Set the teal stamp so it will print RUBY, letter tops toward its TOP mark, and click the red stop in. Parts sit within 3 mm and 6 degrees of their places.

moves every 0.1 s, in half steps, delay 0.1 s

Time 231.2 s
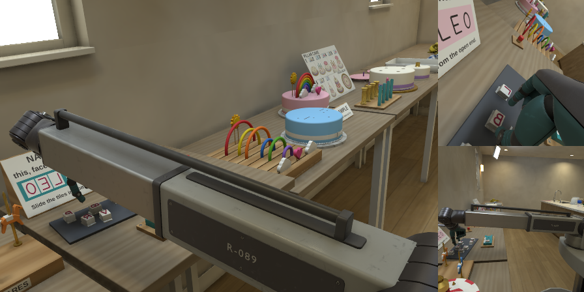C520 R410609473500600500572500569020t515520622i515574623m507537587r491531578l482532570e414560436

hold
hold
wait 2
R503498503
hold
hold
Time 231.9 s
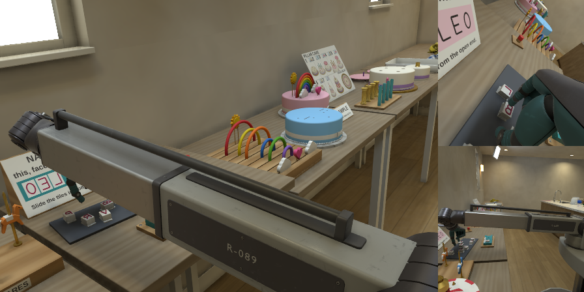C520 R410609473500600500572500569020t515520622i515574623m507537587r491531578l482532570e413560436

hold
R506500502t500502500i500498500
R513500506500498500500t500505499i500496500m500499499r500500499l500501500
R521500513500496500500t500501500i500501500
R526500517500496500500t500502500i500498500
R525500514500496500500t501510498i501490499m500499497r500499497l501499498
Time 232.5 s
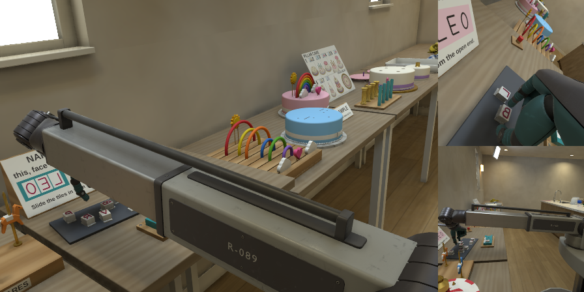C520 R413609474500600500571500571016t515523621i515572623m507536586r491531578l482532570e416560437

R520500511500496500500t500502500i500498500m500501500r500500499l500500501
R511500506t500498500i500502500r500500501
Rt499494501r500500501
hold
hold
